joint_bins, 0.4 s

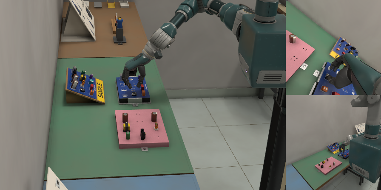R joints 99 71 -118 124 -136 53 -109, 489 -233 81, 0 0 -100, 100 2 0, 20, tips 15 29 124, 24 64 125, 6 64 125, -10 41 66, -22 39 59. Torso joints 671. Base. Camera 576 1558 954, -6 -89 -46, -100 6 3

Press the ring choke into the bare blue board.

115 75 137 153 109 176 193 52 128 128 128 128 128 128 128 128 128 128 128 128 128 128 128 128 128 128 128
